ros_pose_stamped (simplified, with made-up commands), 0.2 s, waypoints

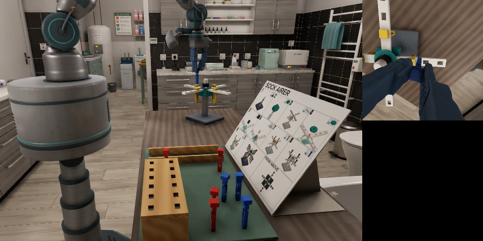R 592 -20 276, -1 0 -100, -100 -3 1, 17. Base. Camera -20 -1060 413, 43 85 -31, 89 -46 -1
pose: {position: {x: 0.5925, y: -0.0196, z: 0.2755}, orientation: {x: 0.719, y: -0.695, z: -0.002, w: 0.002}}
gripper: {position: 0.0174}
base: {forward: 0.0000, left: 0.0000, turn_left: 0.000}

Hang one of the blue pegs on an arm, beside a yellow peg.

pose: {position: {x: 0.6400, y: 0.1160, z: 0.2582}, orientation: {x: 0.788, y: -0.615, z: -0.002, w: -0.001}}
gripper: {position: 0.0000}
base: {forward: 0.0009, left: 0.0004, turn_left: 0.000}
